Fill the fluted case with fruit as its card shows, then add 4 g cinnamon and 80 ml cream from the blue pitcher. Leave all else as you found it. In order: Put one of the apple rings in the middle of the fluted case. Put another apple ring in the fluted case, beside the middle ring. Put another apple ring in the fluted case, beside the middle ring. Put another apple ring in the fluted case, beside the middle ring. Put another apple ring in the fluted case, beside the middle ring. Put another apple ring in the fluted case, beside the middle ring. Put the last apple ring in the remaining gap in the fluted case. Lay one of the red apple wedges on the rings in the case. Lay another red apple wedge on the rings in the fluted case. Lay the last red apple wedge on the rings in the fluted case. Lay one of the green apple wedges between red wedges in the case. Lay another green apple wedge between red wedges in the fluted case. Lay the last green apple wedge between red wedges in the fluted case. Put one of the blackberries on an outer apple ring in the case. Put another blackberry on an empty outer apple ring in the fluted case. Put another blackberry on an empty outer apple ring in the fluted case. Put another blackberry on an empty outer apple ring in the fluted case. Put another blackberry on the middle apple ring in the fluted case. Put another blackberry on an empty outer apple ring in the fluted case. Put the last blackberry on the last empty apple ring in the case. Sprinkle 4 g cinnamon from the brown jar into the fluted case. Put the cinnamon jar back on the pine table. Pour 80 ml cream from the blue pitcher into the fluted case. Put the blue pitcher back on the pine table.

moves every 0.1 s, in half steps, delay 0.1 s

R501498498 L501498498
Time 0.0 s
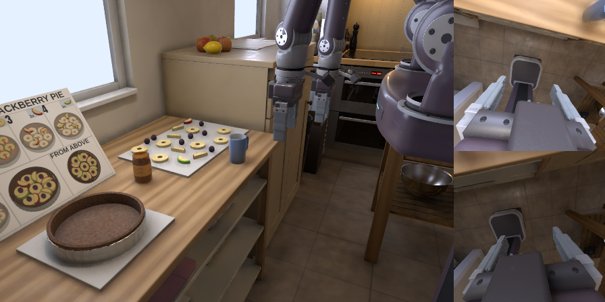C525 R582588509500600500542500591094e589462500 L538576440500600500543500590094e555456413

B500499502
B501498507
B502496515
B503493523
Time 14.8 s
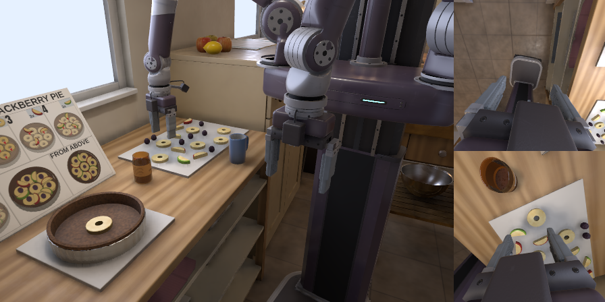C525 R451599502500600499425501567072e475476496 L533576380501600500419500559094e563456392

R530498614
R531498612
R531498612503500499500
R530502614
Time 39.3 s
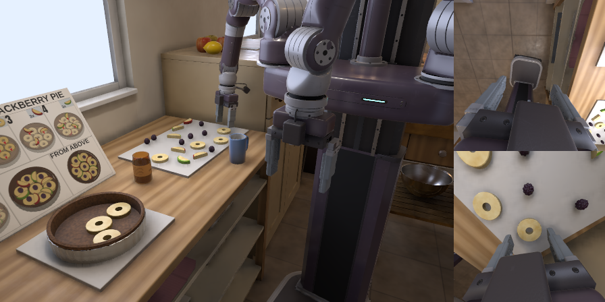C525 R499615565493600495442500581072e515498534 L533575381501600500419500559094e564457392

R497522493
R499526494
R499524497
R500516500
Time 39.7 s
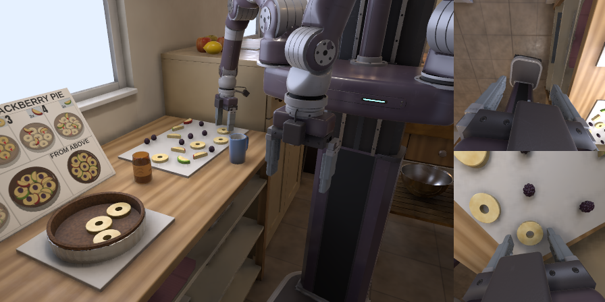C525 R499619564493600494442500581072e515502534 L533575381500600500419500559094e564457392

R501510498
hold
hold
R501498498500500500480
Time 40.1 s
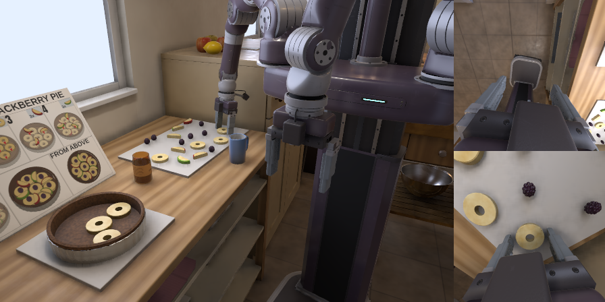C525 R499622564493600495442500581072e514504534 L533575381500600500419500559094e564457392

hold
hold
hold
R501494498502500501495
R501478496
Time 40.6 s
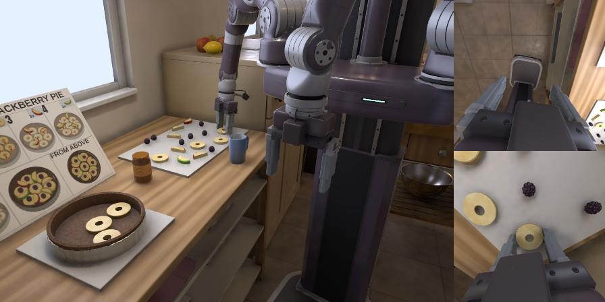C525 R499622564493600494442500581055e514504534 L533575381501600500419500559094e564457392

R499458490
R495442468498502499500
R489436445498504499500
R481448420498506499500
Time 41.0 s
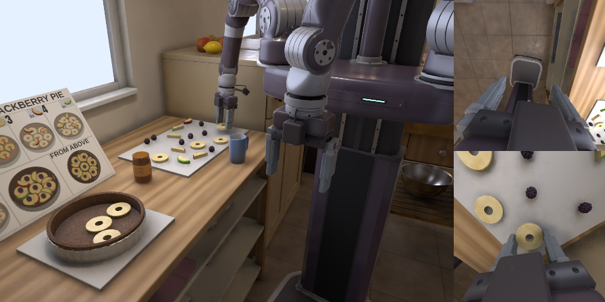C525 R498613560493600496443499582055e513492530 L533575381501600500419500559094e564457392

R478468403497508501500
R476486392497508501500
R476496392499508502500
R477498391499508502500
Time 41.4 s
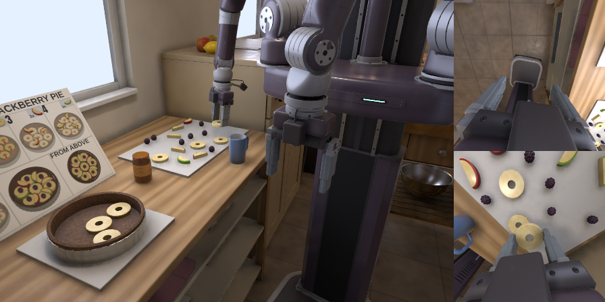C525 R494607540493600496447500585055e508484520 L533576381501600500419500559094e564457392

R475498390497508501500
R475498390497508501500
R477498391498508503500
R478498389498508503500
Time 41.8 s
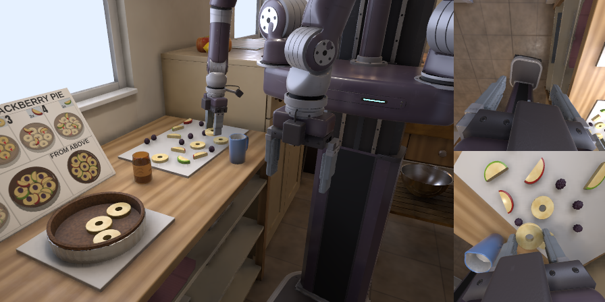C525 R489607517493600497453500588055e503482504 L533576381501600500419500559094e564457392

R477498391496508502500
R475498390497510501500
R474500391497510501500
R470500391496508502500
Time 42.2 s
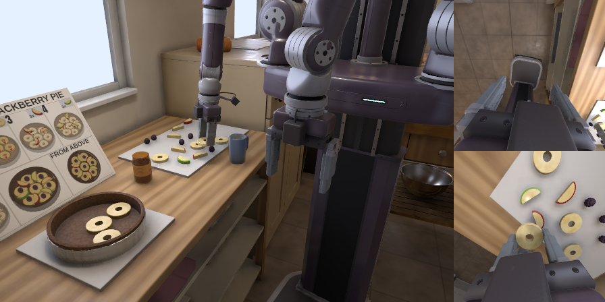C525 R484607495493600498459499591055e500482486 L533576380501600500419500559094e564457392

R463498393496508502500
R456498396496508502500
R449498401496508502500
R440498407497508501500
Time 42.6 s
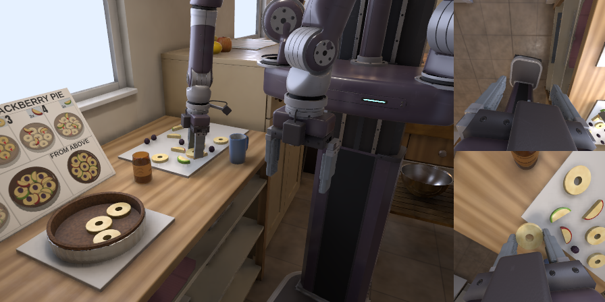C525 R475607474492600498465499594055e494482471 L533576380501600500419500559094e564457392

R433498409497508501500
R431498413497508501500
R430496417497508501500
R434496427497508501500
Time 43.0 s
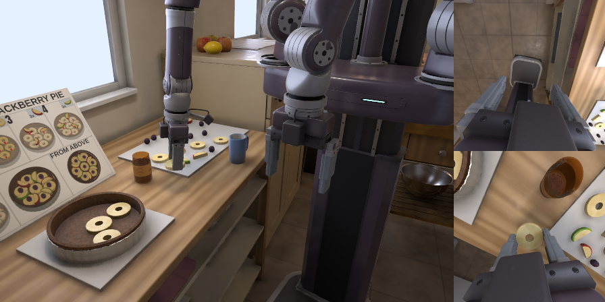C525 R463607458492600499470499595055e482482460 L533576380501600500419500559094e564457392

R440498436496508502500
R450498445496506502500
R465498459499504502500
R475498473
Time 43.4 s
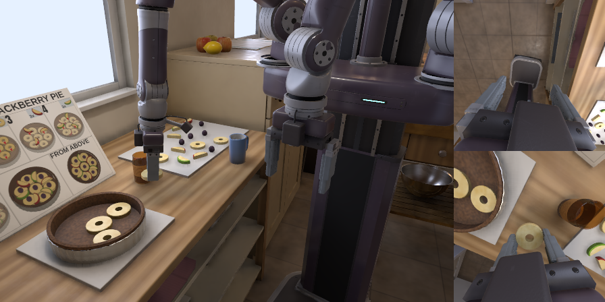C525 R449607443492600498476500597055e468481448 L533576380501600500419500559094e564457392

R478498478499502502500
R487498484
hold
hold
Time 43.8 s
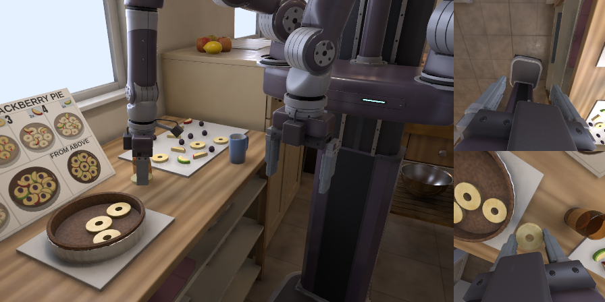C525 R445607439491600498477500597055e465482445 L533576380501600500419500559094e564457392

hold
R503498499
hold
hold
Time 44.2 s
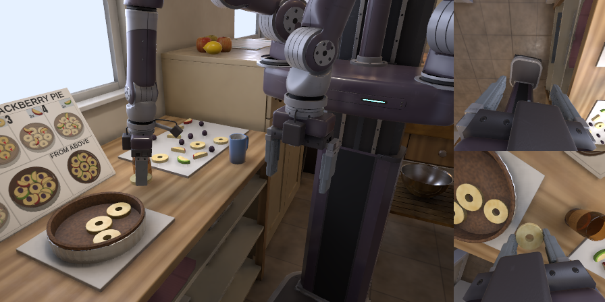C525 R445607439491600498477500597055e465482445 L533576380501600500419500559094e564457392

hold
hold
hold
R498498492493500496500
R496498485485502490500
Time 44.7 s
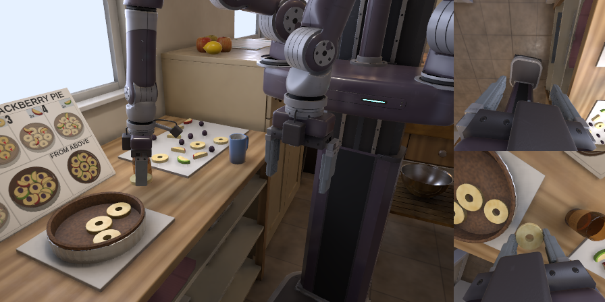C525 R445607438491600496477502597055e465482445 L533576380501600500419500559094e564457392

R488496478486504488500
R476494472496506492500
R465494459501506498500
R455494448502506501500
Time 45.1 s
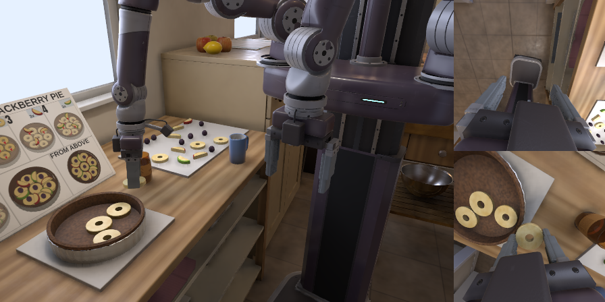C525 R440607433497599490480509598055e464483446 L533576381501600500419500559094e564457392

R446494440502508501500
R436494431505508503500
R431498427507508504500
R432502426507510504500
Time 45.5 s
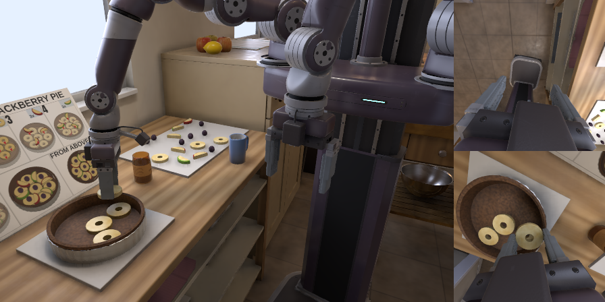C525 R426607417495600494486506599055e465492436 L533576380501600500419500559094e564457392

R441504434504510505500
R450506445504508505500
R465506459504506505500
R476504472506506506500
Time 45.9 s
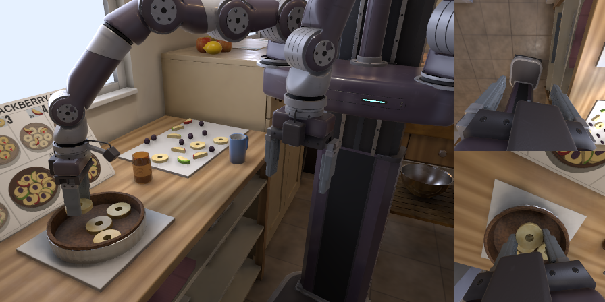C525 R414609405493600498491501600055e466506430 L533576380501600500419500559094e564457392

R487502484
R496500492501502503500
hold
hold
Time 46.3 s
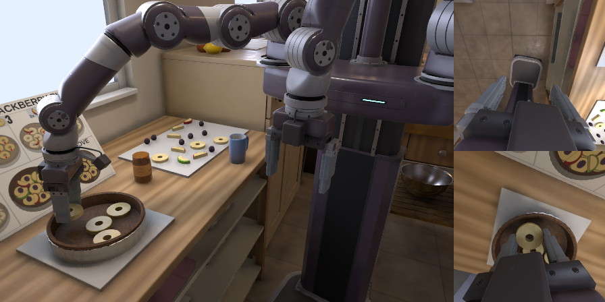C525 R412609402491600500494500600055e466510429 L533576380501600500419500559094e564457392

hold
hold
hold
R507496504
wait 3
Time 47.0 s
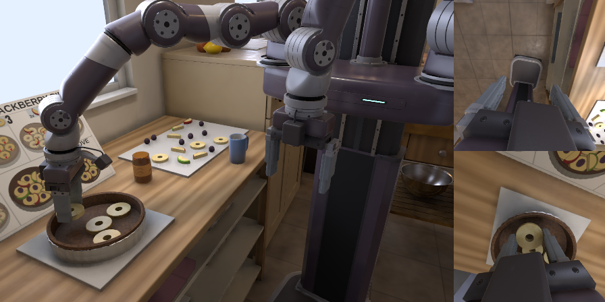C525 R413609403491600500494500600055e466509429 L533576380501600500419500559094e564457392

R503516499
R501534498
R503538499
R503526499
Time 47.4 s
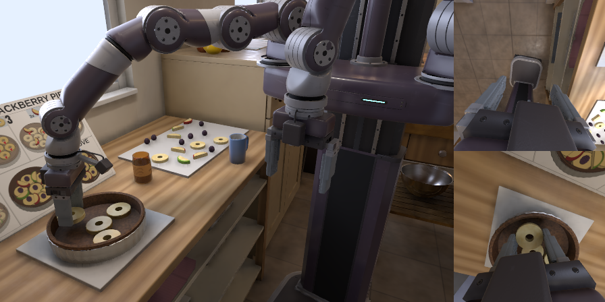C525 R413613402492600500494500600055e466514429 L533576380501600500419500559094e564457392

R502516501
R502510501499500502514
R502502501499500502509
hold
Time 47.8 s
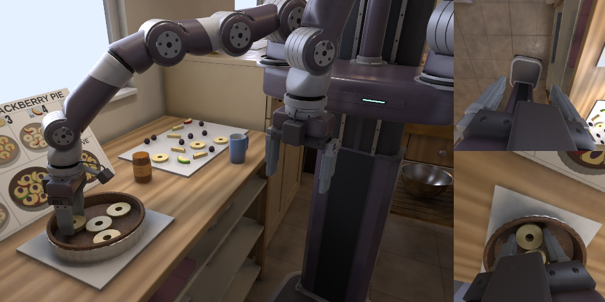C525 R412618402491600499494500600069e467519429 L533576380501600500419500559094e564457392

hold
R504494501
R504478501
R503456499
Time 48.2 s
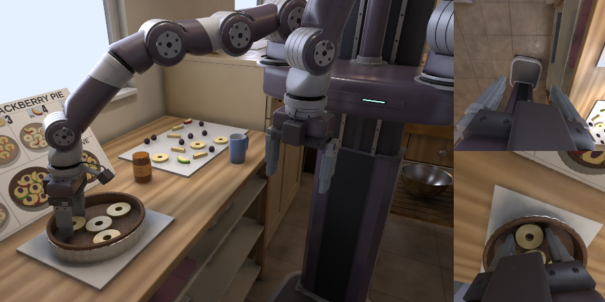C525 R412618402491600499494500600064e467518429 L533576380501600500419500559094e564457392

R503428499500504500500
R505410503501510498500
R508398513501516498500
R513398528499518497508
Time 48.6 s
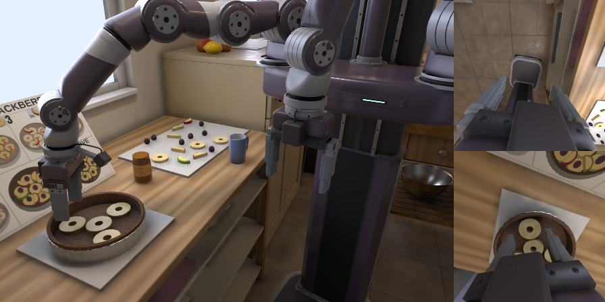C525 R413605402491600499497500600064e466505429 L533576380501600500419500559094e564457392

R519412551499520497500
R526432573501520496500
R533458592501520496500
R536478601501520496500
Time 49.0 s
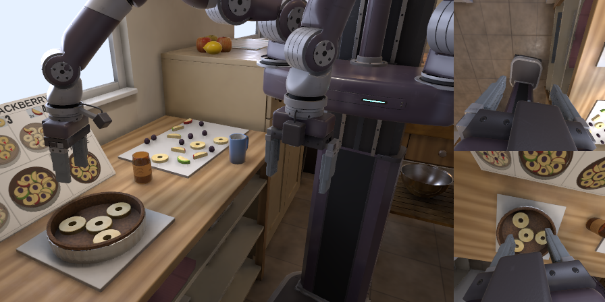C525 R417586414492600500512501599072e468480437 L533576380501600500419500559094e564457392

R536490604502522497500
R536496604502522497500
R538500605499520497500
R538500605499520497500
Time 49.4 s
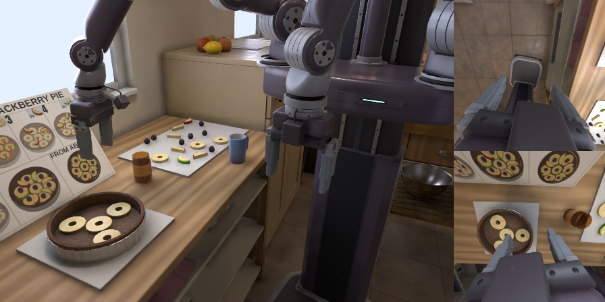C525 R423584433494600501526500597072e469472446 L533576380501600500419500559094e564457392

R538498605502520497500
R536500604502520497500
R536506604499522497500
R536512604499522497500
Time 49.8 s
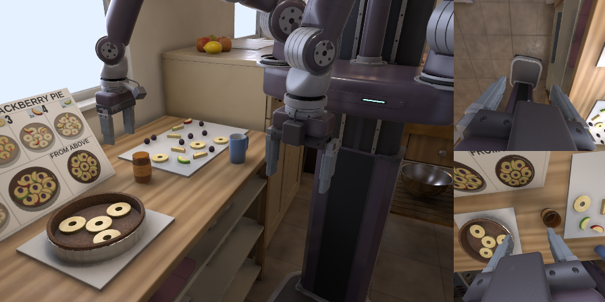C525 R431584458496600501541500591072e469467462 L533576380501600500419500559094e564457392

R537526599499520497500
R533540594501520498500
R530556588501520498500
R527566578501520498500
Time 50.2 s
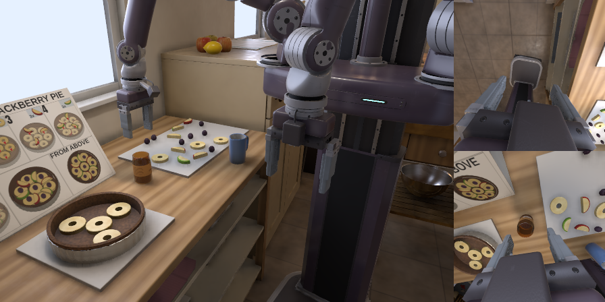C525 R438591478497600501555501584072e467471476 L533576380501600500419500559094e564457392

R525574570501520498500
R523576563500520500500
R520568552498522499500
R517556543500520500500
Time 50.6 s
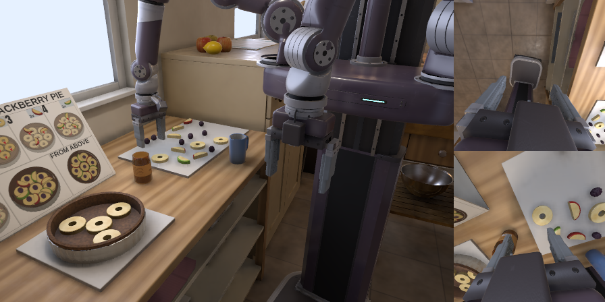C525 R442607492499600501566500575072e464484488 L533576380501600500419500559094e564457392

R513538531500518500500
R511524519500514500500
R507512512
hold
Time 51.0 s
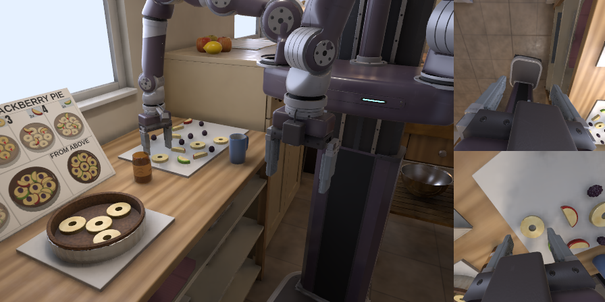C525 R444615498500600500575500566072e463490492 L533576380501600500419500559094e564457392

R502500501
hold
hold
hold
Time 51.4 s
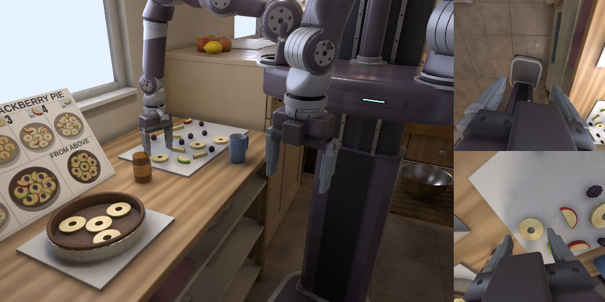C525 R444615498500600500575500566072e463490492 L533576380501600500419500559094e564457392

hold
hold
R500498500
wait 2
R503498499
hold
R503500499
R504510505
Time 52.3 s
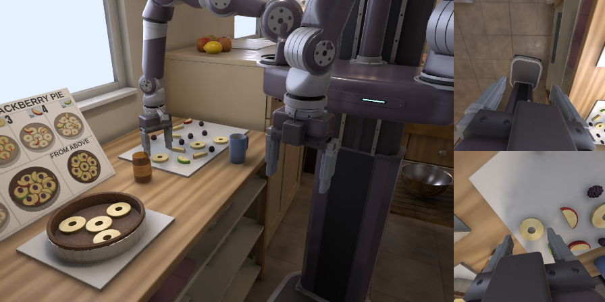C525 R444615498500600500575500566072e463491492 L533576380501600500419500559094e564457392

R506522509
R507526507
R505524503
R502516501
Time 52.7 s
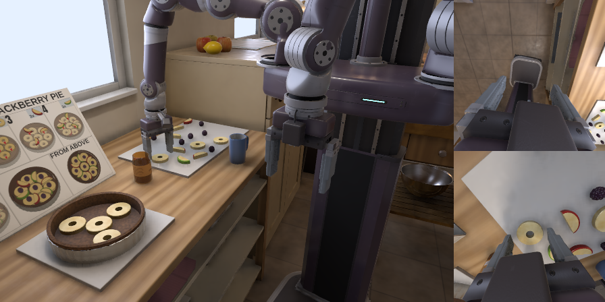C525 R445619499500600500575500566072e463494493 L533576380501600500419500559094e564457392

R503508499
R503502499
hold
hold
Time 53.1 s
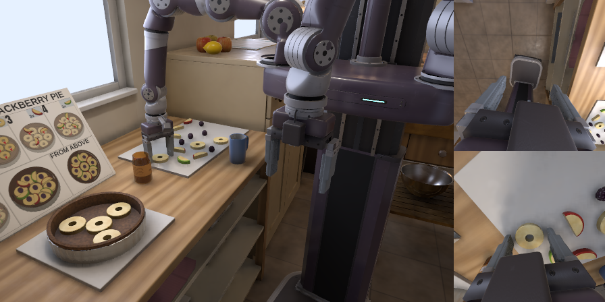C525 R445622499500600500575500566072e462497493 L533576380501600500419500559094e564457392

R502498501500500500480
hold
hold
hold
R503486499
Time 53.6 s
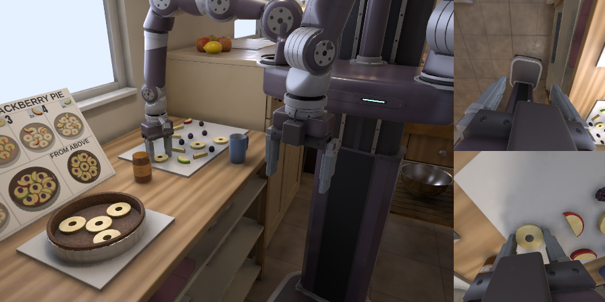C525 R445622499500600500575500566056e462497493 L533576380501600500419500559094e564457392

R503466499500500500494
R501440498
R500416493500502500500
R497406476500504500500
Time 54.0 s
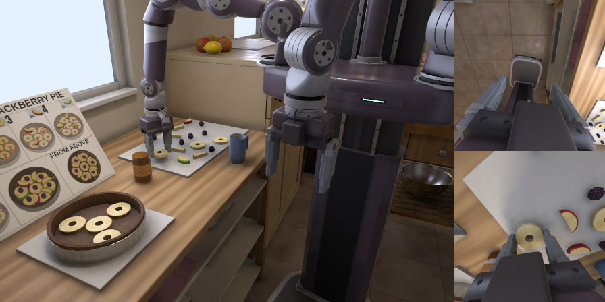C525 R445613499500600500575500566056e465486492 L533576380501600500419500559094e564457392

R490408454
R480426429498504499500
R473452407498504499500
R469476395498504499500
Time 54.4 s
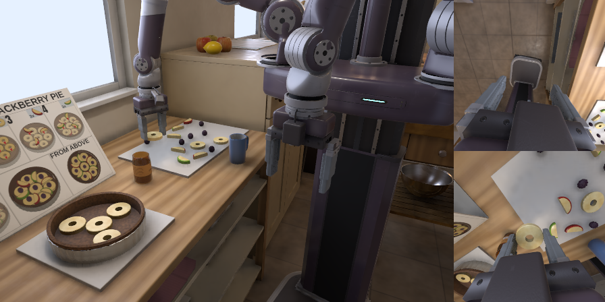C525 R441596488499600501577500564055e467473480 L533576380501600500419500559094e564457392

R468490390
R468496390500504500500
R469498388
R471498389499504502500
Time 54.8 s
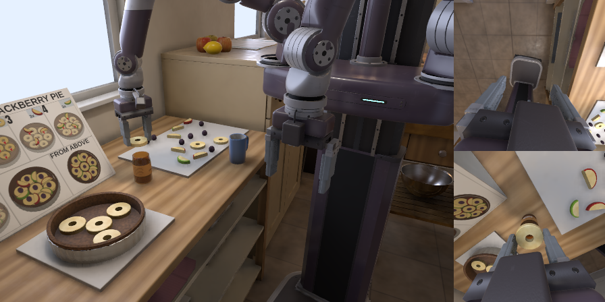C525 R434595465500600501579499562055e465475463 L533576380501600500419500559094e564457392

R468498390
R468502390497504501500
R468510390497504501500
R471522396499504502500
